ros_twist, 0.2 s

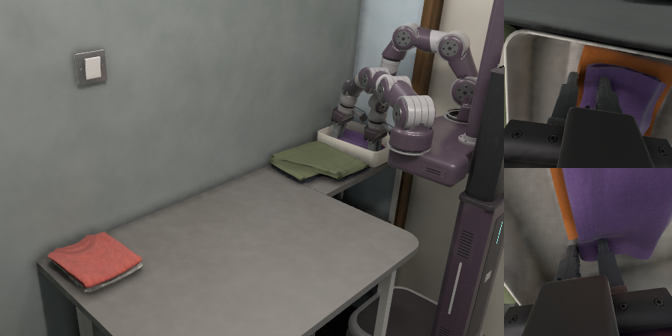R 375 -155 808, 4 -13 -99, -2 -99 13, 26. L 569 -165 829, 24 -3 -97, -1 -100 3, 26. Base. Camera -638 1609 1667, 63 -65 -43, -71 -70 2

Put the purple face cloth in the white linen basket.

right_twist: {linear: {x: 0.001, y: 0.001, z: -0.005}, angular: {x: 0.00, y: 0.00, z: 0.00}}
right_gripper: {position: 0.026}
left_twist: {linear: {x: 0.000, y: 0.000, z: 0.000}, angular: {x: 0.00, y: 0.00, z: 0.00}}
left_gripper: {position: 0.026}
cmd_vel: {linear: {x: 0.000, y: 0.000}, angular: {z: 0.00}}
